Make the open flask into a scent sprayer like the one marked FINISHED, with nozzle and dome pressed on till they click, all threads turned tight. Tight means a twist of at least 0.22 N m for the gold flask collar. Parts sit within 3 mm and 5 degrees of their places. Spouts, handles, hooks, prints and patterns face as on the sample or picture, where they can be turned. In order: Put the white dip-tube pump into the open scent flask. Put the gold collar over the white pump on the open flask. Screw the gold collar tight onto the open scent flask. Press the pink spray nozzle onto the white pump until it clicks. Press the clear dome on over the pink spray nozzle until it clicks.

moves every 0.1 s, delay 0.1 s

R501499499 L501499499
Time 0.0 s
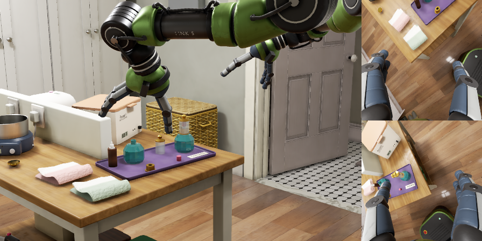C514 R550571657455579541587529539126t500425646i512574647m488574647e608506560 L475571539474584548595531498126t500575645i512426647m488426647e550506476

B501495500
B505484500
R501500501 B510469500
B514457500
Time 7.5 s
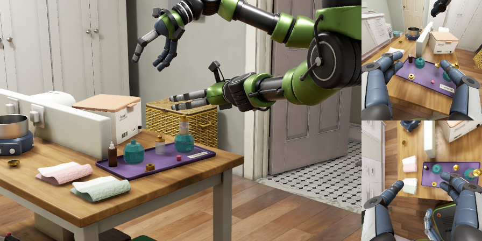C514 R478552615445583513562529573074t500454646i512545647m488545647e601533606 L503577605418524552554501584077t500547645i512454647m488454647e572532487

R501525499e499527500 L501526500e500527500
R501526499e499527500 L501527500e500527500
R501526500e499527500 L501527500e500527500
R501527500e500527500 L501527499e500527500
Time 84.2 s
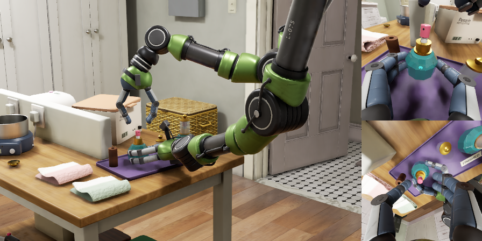C514 R470596635502600494598499518043t500470646i512530647m488529646e567558617 L470621628418524552554500584055t500535645i512464647m488463646e550564524

R534524533506492498500
R523525522504494499500
R514523512
R507515505501498500500
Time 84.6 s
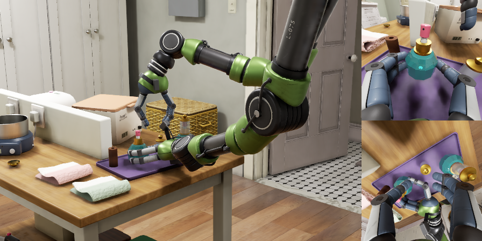C514 R482602647504600501596496527043t500470646i512530647m488529646e575561618 L470621628418524552553500584055t500535645i512464647m488463646e550564524

hold
hold
hold
hold
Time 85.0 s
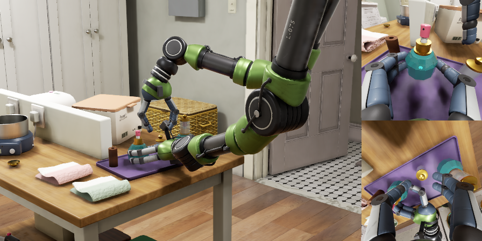C514 R483606648504600502596495529043t500470646i512530647m488529646e576561618 L470621628418524552553500584055t500535645i512464647m488463646e550564524

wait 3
R500504499
R501509500500500499500
R501513500
R501514500
R501516499
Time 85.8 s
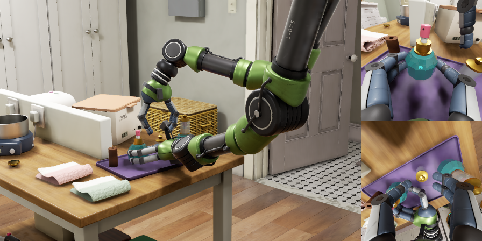C514 R483609648505600501596495529043t500470646i512530647m488529646e576561618 L470621628418524552553500584055t500535645i512464647m488463646e550564524

R501517499t500502500i500497499m500497500
R501517499t500507498i500494498m500496499
R501515499t500502500i500498500m500498500
R501510499t500507498i500494499m500495499
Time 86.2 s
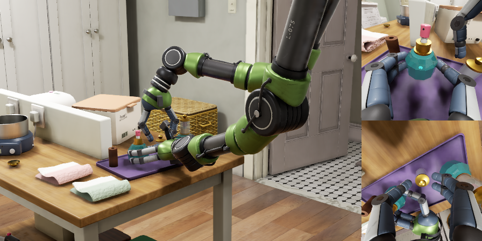C514 R483614648505600501596495529038t500472645i512527646m488527646e577561618 L470621628418524552553500584055t500535645i512464647m488463646e550564524

Rt500498501i500501501m500500501
hold
Rt500502501i500497501m500497501
Ri500495500m500495500
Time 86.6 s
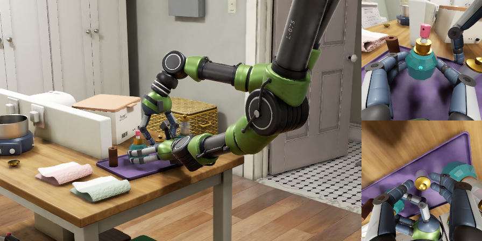C514 R483617648505600501596495529035t500474645i512526647m488526647e577561618 L470621628418524552553500584055t500535645i512464647m488463646e550564524

Rt500505500i500495500m500495500
Rt500505500i500494500m500495500
Rt500505500i500495500m500495500
Rt500501500i500499500m500499500
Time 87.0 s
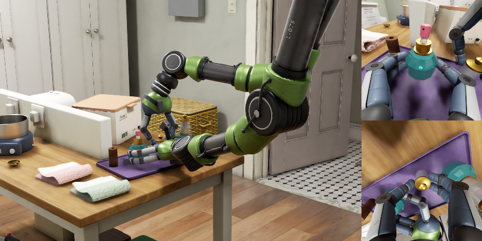C514 R483617648505600501596495529026t500478646i512521647m488521647e577561618 L470621628418524552553500584055t500535645i512464647m488463646e550564524

Rt500512495i500491496m500491496
Rt500523489i500482493m500482493
Rt500530483i500476489m500476489
Rt500528485
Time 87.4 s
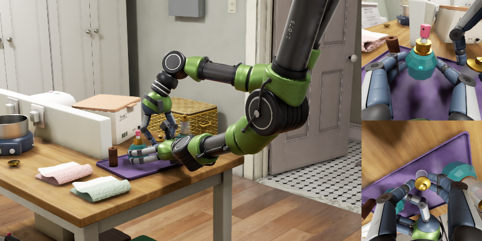C514 R483617648505600501596495529021t500481645i512519646m488519646e577561618 L470621628418524552553500584055t500535645i512464647m488463646e550564524

Rt500527486i500475489m500475489
hold
hold
R500490500
R499479499
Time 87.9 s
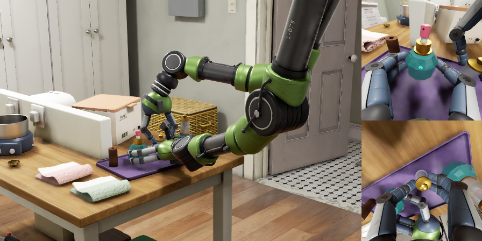C514 R483617648505600501596495529020t500482644i512519646m488519646e577561618 L470621628418524552553500584055t500535645i512464647m488463646e550564524

R495465494
R490456487
R484452479500501500500
R480451473
